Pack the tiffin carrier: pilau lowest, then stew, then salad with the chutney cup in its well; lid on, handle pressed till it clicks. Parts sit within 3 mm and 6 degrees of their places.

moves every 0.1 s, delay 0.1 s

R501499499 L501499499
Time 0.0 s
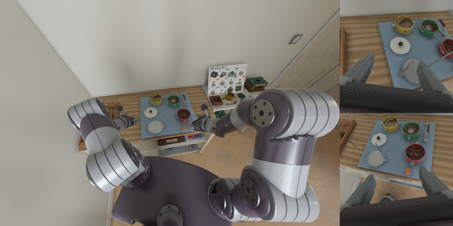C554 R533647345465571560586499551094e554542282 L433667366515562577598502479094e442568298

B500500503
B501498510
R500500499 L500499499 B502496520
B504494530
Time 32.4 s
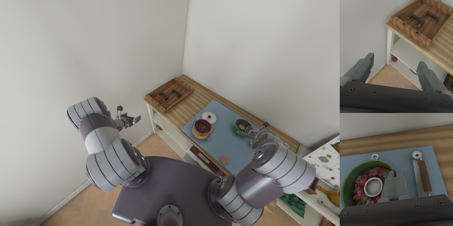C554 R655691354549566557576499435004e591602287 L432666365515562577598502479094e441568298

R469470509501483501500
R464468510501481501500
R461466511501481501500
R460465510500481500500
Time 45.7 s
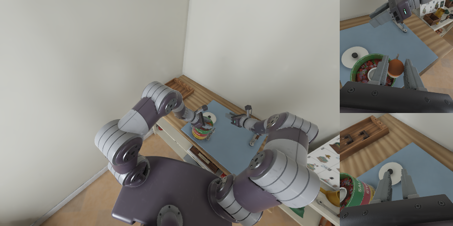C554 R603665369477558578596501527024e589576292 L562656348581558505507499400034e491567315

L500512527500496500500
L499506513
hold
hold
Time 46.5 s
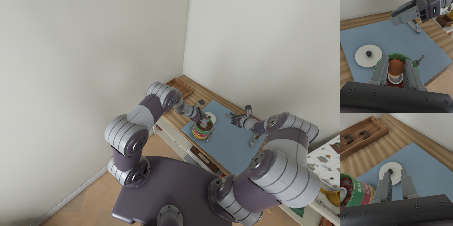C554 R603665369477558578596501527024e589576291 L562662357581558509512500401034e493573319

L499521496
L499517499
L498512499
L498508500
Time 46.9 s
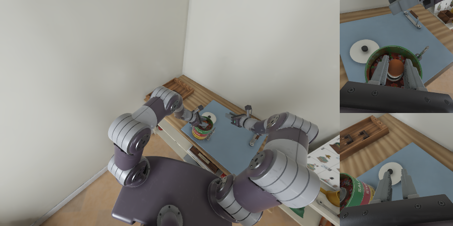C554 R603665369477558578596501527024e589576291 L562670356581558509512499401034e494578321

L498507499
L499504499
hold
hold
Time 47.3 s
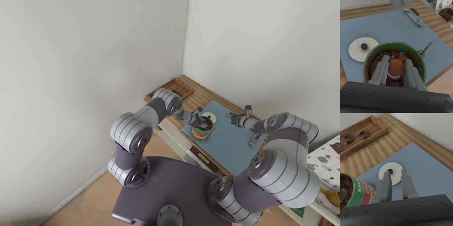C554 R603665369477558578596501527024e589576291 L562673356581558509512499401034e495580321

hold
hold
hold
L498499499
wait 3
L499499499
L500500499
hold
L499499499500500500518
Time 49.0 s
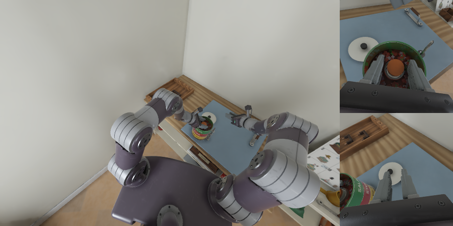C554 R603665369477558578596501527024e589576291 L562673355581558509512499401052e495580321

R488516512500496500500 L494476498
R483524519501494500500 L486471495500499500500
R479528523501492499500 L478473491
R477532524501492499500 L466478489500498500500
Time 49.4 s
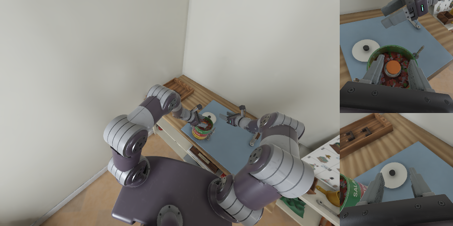C554 R597675377471558576593501536056e589586299 L556663353581558510513499401052e490570317

R477532524500492500500 L457485492500497501500
R478532524500492500500 L453494503500496501500
R479530523501492500500 L453501515500495501500
R483525518501494500500 L456507524500496501500
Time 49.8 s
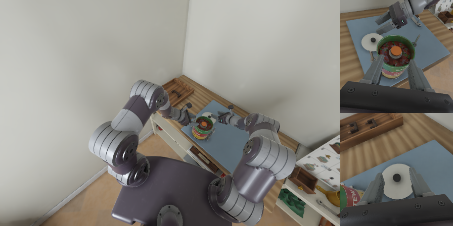C554 R588689387461558572588501547056e588602308 L538660355579559516520500402052e479565315

R489516512501496500500 L458510528500496501500
R494507506 L460510529500496501500
R497501501 L462509528500496501500
R499499499 L469508523500497501500
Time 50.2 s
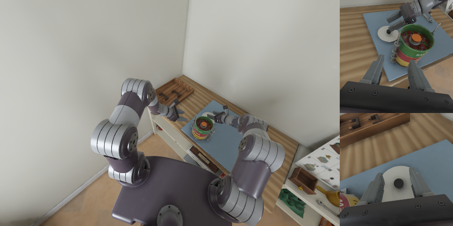C554 R585694391458557571586501550056e587607310 L520664366578560520525500403052e470569322

L478506516500497501500
L489503508
hold
L499499500
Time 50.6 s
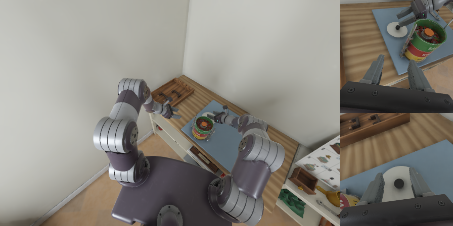C554 R585694391459557571587501550056e587608310 L515666371577560522527500404052e467570325

hold
hold
R500504498500501499500
R501510496499502499500
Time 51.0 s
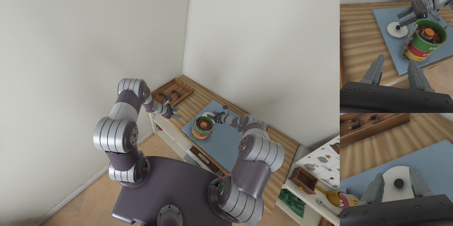C554 R585695390459557571587500550056e587608310 L515666371577561522528500404052e467570325

R499514500
R496516504500501500500 L500499499
R496515505
R497512503
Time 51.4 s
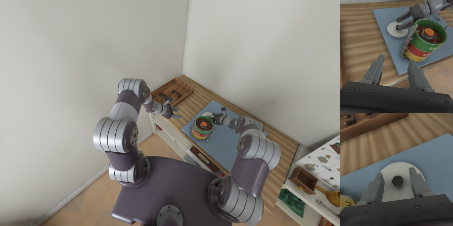C554 R584701392460558571587500548056e587614311 L515666371577561522528500404052e467570325

R499506501
R500501499
hold
R499499499500500500460
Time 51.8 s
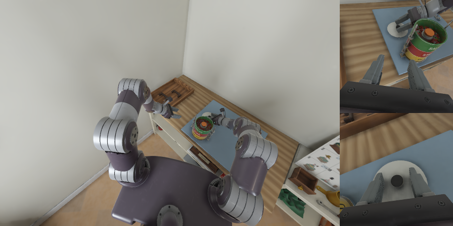C554 R584703392460558571588500548056e586616312 L515666371577561522528500404052e467570325

R499499499500500500460
R500499499500500500460
R500499499500500500490
R500499499500500500490
R500499499500500500490
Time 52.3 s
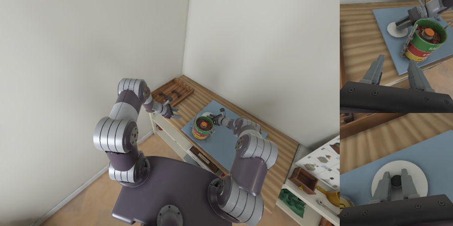C554 R584703392460558571587500548024e587616312 L515666371577560522528500404052e467570325

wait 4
R499485499
R499471499
R500458500500502500500
R500450500500503500500
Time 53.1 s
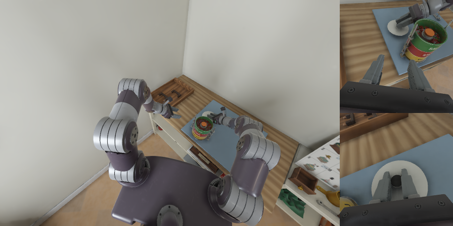C554 R584696392461558571588500548024e586606311 L515666371577561522527500404052e466570325

R500445500500503500500
R499443500500503500500
R499442499500503500500
R498442498501504500500
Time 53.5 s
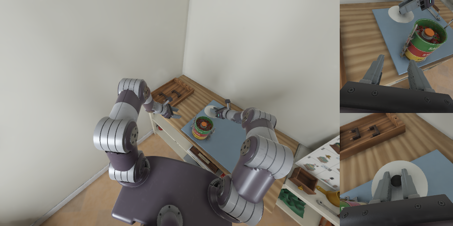C554 R584673392465558574591500543024e582586306 L515666371577560522527500404052e467570325

R494444492500504500500
R489448484500504500500
R482458473500504500500
R476469464500504501500
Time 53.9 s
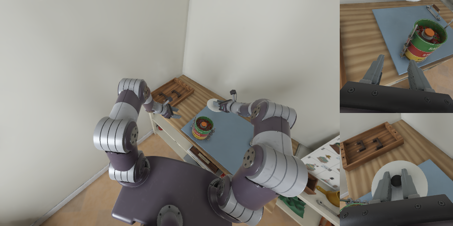C554 R581651387471558576593500536024e575567296 L515666371577561522527500404052e467570325

R471482458500504501500
R469493455500504500500
R469500454500504500500e479487467
R468504454500503501500
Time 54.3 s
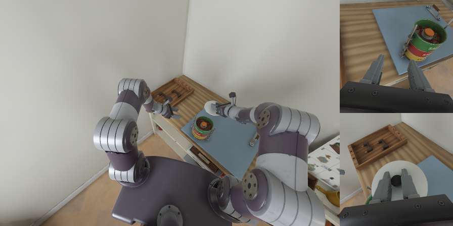C554 R570645369476558578596500529024e566558280 L515666371577560522527500404052e467570326

R469508454500503501500
R471511456500503500500
R477511464
R484509476499501500500
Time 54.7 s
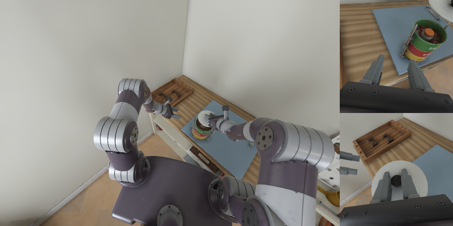C554 R558649351480558579597500524024e560555272 L515666372577560522527500404052e467571326

R491506487e499496507 Le500500499
hold
hold
hold
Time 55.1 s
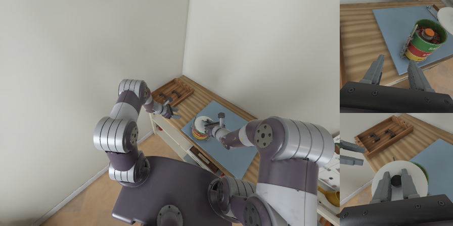C554 R555652346480558579597500524024e559555274 L515667371577561522527500404052e467572326

hold
hold
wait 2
R500499498
hold
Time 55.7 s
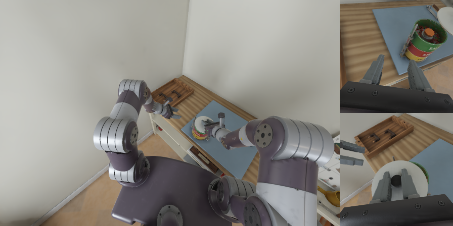C554 R555652346480558579597501524024e559555274 L515667371577561522528500404052e467572326

hold
hold
R504500509
R509502519501500500500
R512507524501501501500
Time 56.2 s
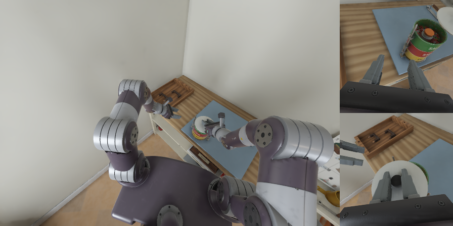C554 R556652349480558579597501524024e561556277 L515667372577560522528500404052e467572326

R512512523
R508517514
R503521505
R501519500
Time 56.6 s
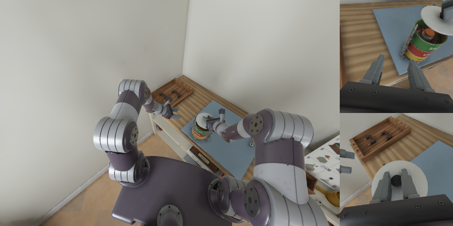C554 R560659357480558579597501523024e564563285 L515667371577561522528500404052e467571325

R500514498
R500511498
R500509499
R499508499
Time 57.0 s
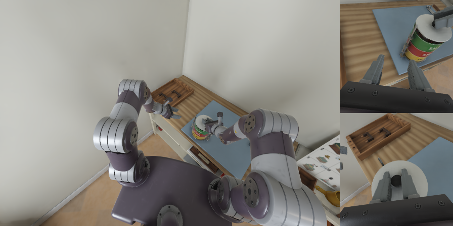C554 R560666357480558579597501523024e565568289 L515667371577560522528500404052e467571325

R500507499
hold
hold
hold
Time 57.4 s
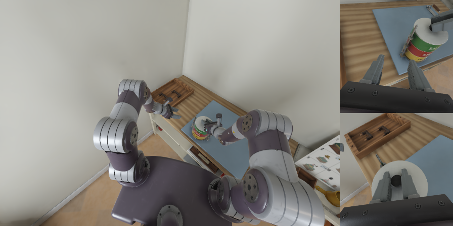C554 R560668357480558579597501523024e565569290 L515667371577560522528500404052e467571325

R499499499500500500521
hold
hold
hold
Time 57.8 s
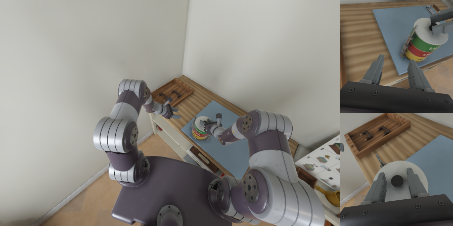C554 R560668357480558579597501523045e565569290 L515667371577560522528500404052e467571325

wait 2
R502487496
R506475494500501500503
R521472493500505500500
R537477493500509500500
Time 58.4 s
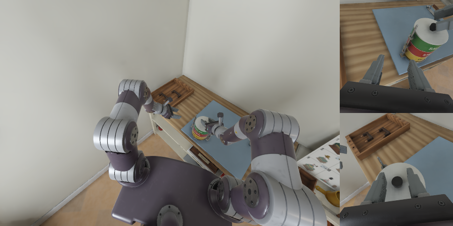C554 R562662355482558580598501522048e565563284 L515667371577560522527500404052e467571325

R549487494499511500500
R555494495499512500500
R556503494499513500500
R554509494499515500500
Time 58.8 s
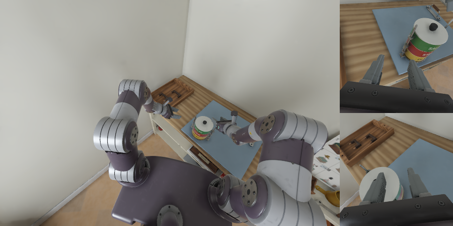C554 R583657354494558581600502506048e573561281 L515667371577560522527500404052e467572326

R554514494500516499500
R555518493499517499500
R555520492499517499500
R555521493499516499500
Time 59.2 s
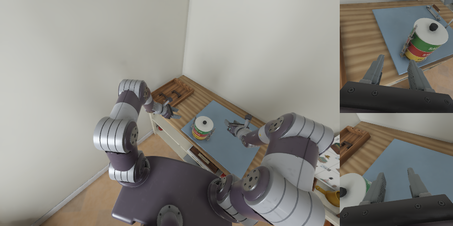C554 R606664351512559579599502483048e582568283 L515667371577560522528500404052e467571326

R555522492499516499500
R555521492499516499500
R555521492499515499500
R555521491499515500500
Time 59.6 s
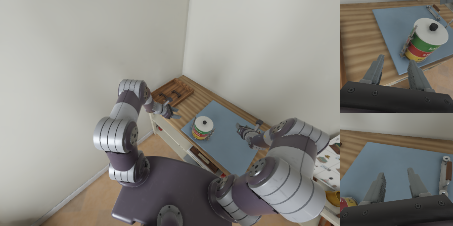C554 R629674349530560574593501462048e592578285 L515667371577561522528500404052e467571325

R554521491499516500500
R554521491499516499500
R554522491499515499500
R551520491499514499500
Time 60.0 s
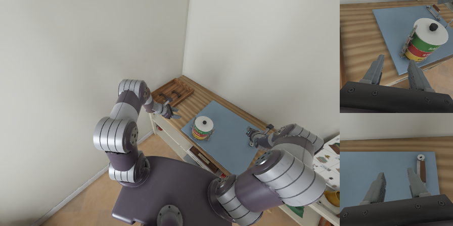C554 R652683346544561565582501443048e601589286 L515667371577561522528500404052e467571325

R541516493499512499500
R530511494499510499500
R515505496
hold
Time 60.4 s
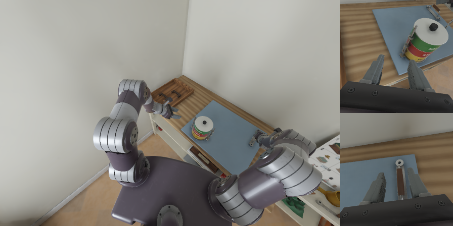C554 R668690344554562557573500432048e605597287 L514667371576561522528500404052e466571325

hold
hold
hold
hold
hold
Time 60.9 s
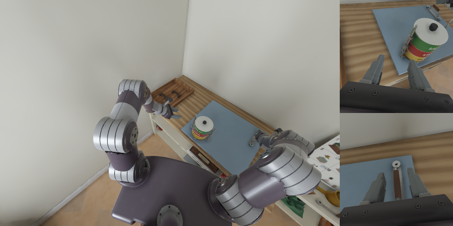C554 R669690343554562557572500431048e605597287 L515667371577561522528500404052e466571325

R500499500
hold
hold
hold
R500510502501501500500
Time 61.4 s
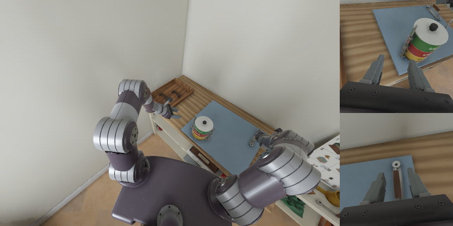C554 R669690344554562557572500431048e605598287 L515667371577561522528500404052e466571325

R501522504501502500500
R501528505500502500500e498532504 Le500500501
R502526505
R501522503500501500500
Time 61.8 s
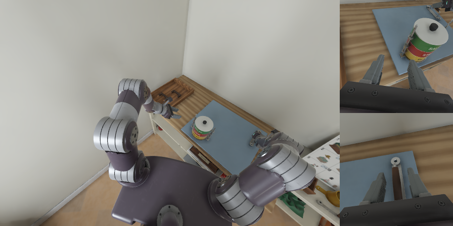C554 R670700346555562556571500430048e605608289 L515666371576561522528500404052e466570325

R501516502
R500509500e493519496 Le500501502
Re494510495
hold
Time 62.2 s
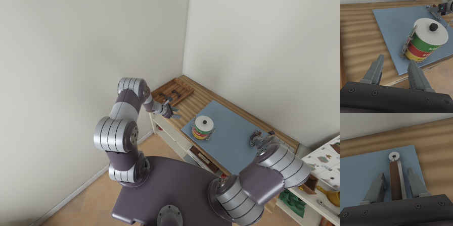C554 R670705347556562556570500429048e604614288 L515665371577561522528500404052e466570326

R499498500500500500460
R499500500500500500460
R499499500500500500460
R499499499
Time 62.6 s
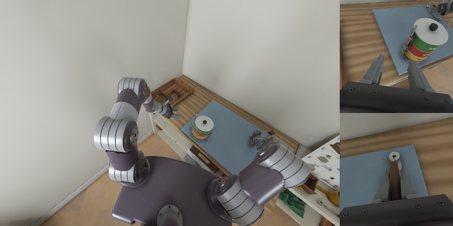C554 R670705347556562556570500429021e604614289 L515665371577561522528500404052e467570326

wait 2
R496487499e493493497
R491475500500499500500e489482495 Le500500501
R481470502500493499500
R469473503500487500500
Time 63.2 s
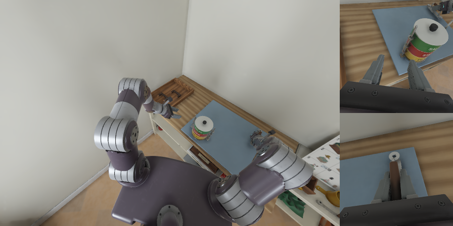C554 R668700347555562556572500430021e600609287 L515667371577561522527500404052e466571326

R459472504501483500500
R453469504501481501500
R449468504500480501500
R449468504500480501500
